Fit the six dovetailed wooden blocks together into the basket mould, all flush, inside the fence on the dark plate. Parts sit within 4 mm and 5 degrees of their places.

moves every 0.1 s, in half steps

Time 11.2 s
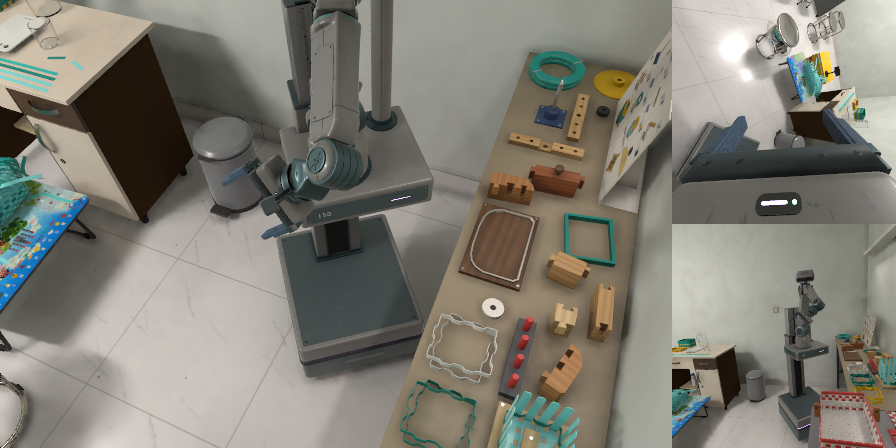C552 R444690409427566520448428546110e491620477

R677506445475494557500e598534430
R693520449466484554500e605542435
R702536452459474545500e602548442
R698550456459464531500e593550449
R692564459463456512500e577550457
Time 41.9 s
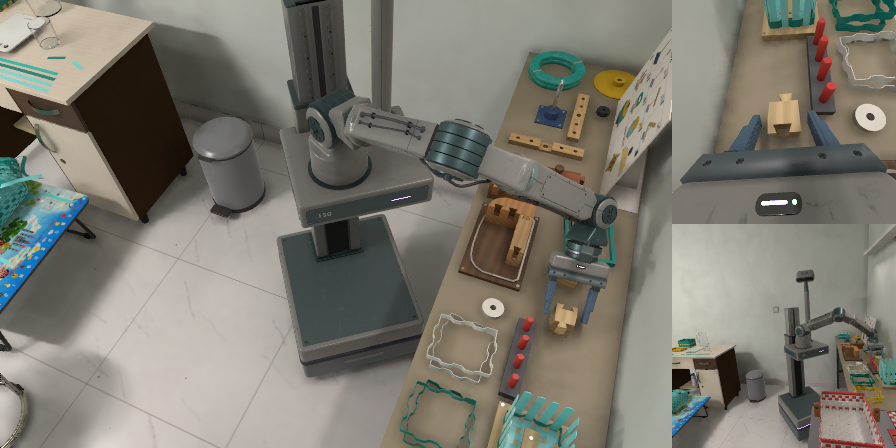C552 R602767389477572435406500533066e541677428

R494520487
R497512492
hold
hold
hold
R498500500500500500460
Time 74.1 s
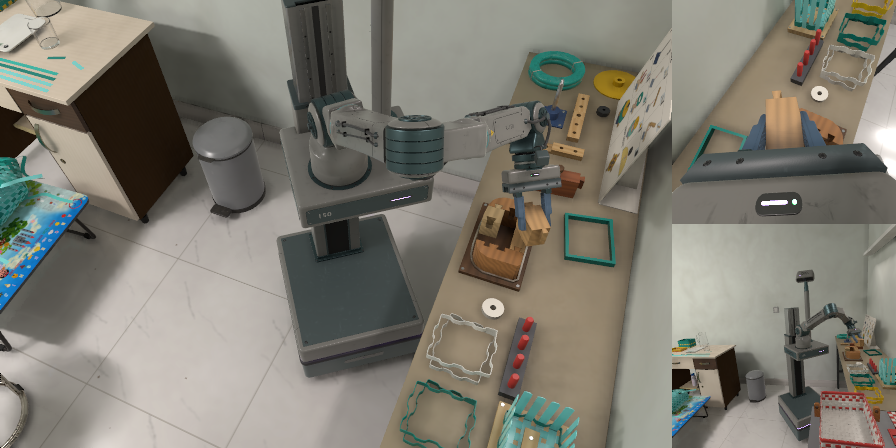C552 R589741430508572431401500488043e520666420

R454498522500542500500e523460540
R452498524500542500500e521458542
R451502526502540500500e517462540
R449502528502538500500e513462541
R449506528500536500500e510474531
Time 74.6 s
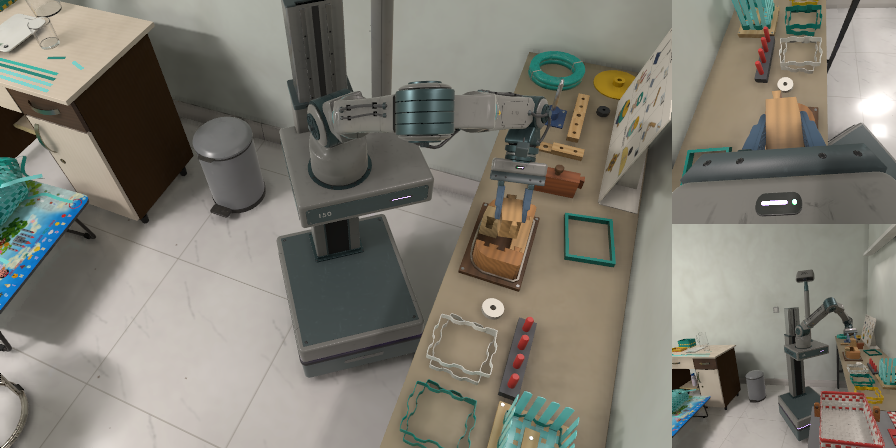C552 R577741437484572433403500524043e524656430

R451508528500532502500
R462516523500522502500
R476522515502512500500
R487524508
R494522503
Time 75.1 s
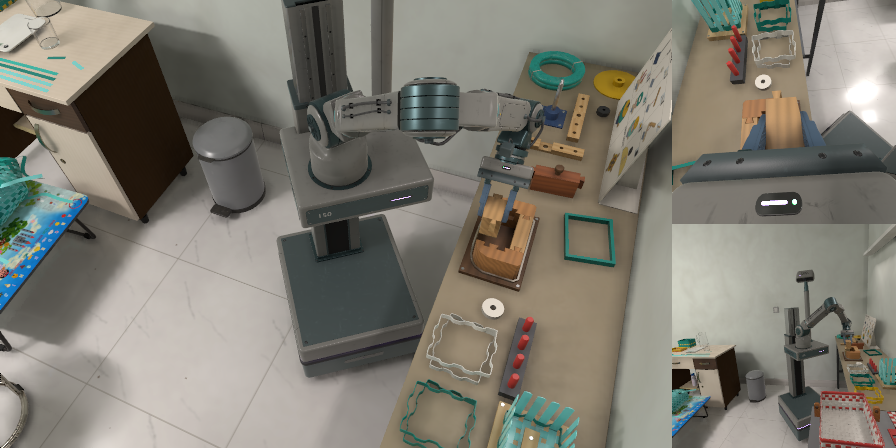C552 R569745442472572437408500540043e527656432

hold
hold
hold
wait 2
R500506496
R497512494
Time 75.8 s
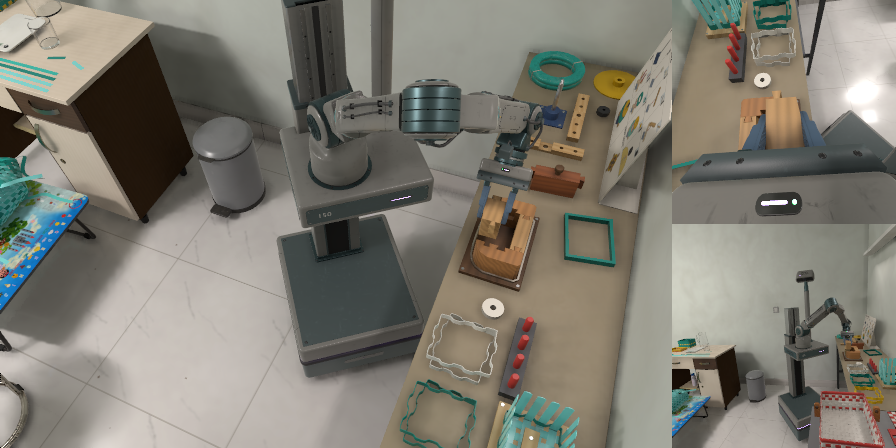C552 R569747441472572437408500540043e527657432

R498514496
R498510500
hold
hold
hold
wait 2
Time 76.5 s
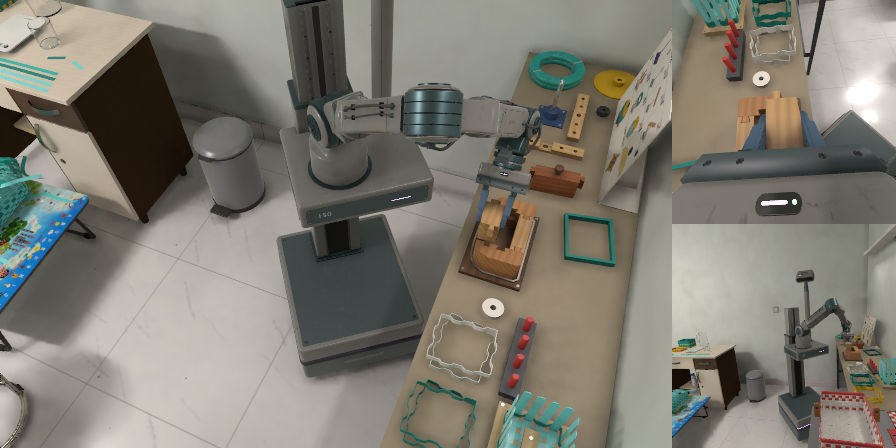C552 R568749441472572437408500540043e528658431

R500506500
R500512500
R500514500
R500510500
hold
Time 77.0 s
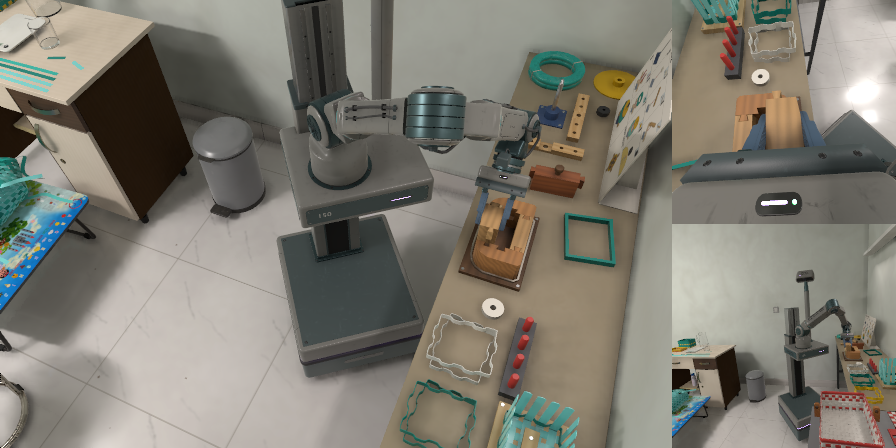C552 R568752441472572437408500540043e529659431

hold
hold
R498512500e507514493
R498524500e513522490
R500530500e515524492
R500526502
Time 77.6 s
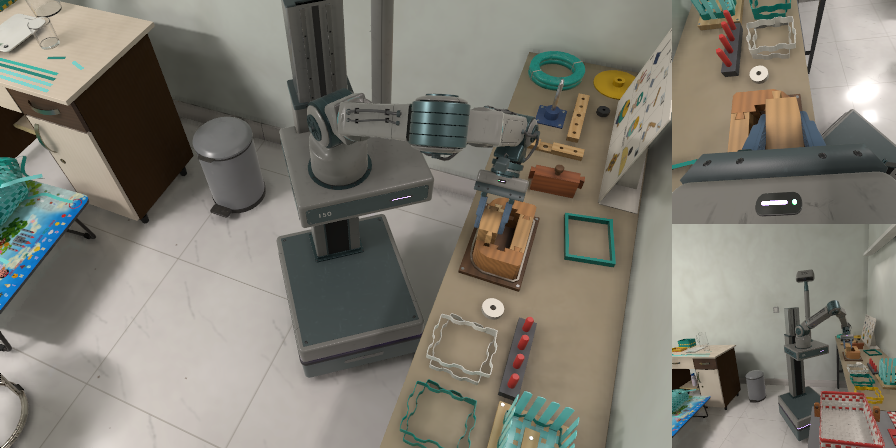C552 R568756441472572437408500540043e531663429

R500522500
R500518500
hold
hold
hold
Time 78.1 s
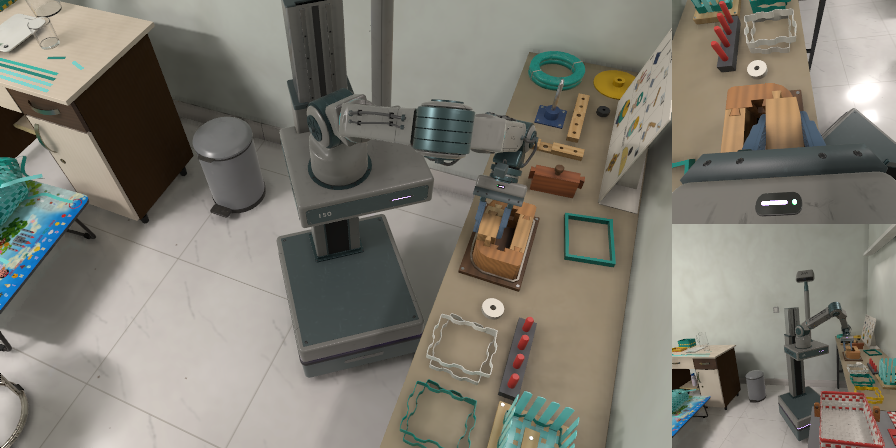C552 R568760441472572437408500540043e533665429

R498510500
R498520500
R500526500
R500522500
R500518500
